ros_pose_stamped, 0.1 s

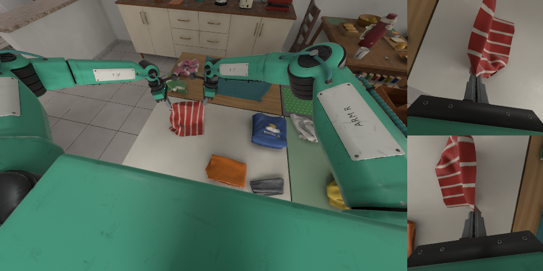R 671 127 950, -5 20 -98, 97 25 0, 2. L 618 318 948, 5 -20 -98, -97 -26 0, 2. Base. Head 12 58. Camera 124 17 1501, 51 11 -85, 21 -98 0
right_pose: {position: {x: 0.6707, y: 0.1271, z: 0.9501}, orientation: {x: -0.607, y: -0.787, z: -0.065, w: 0.083}}
right_gripper: {position: 0.0018}
left_pose: {position: {x: 0.6177, y: 0.3178, z: 0.9484}, orientation: {x: 0.789, y: -0.606, z: 0.083, w: 0.064}}
left_gripper: {position: 0.0015}
base: {forward: 0.0000, left: 0.0000, turn_left: 0.000}
head: {pan: 0.208, tilt: 1.013}

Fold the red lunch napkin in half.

right_pose: {position: {x: 0.6778, y: 0.1297, z: 0.9407}, orientation: {x: -0.607, y: -0.788, z: -0.066, w: 0.081}}
right_gripper: {position: 0.0000}
left_pose: {position: {x: 0.6240, y: 0.3196, z: 0.9388}, orientation: {x: 0.789, y: -0.606, z: 0.083, w: 0.063}}
left_gripper: {position: 0.0000}
base: {forward: -0.0001, left: 0.0000, turn_left: 0.000}
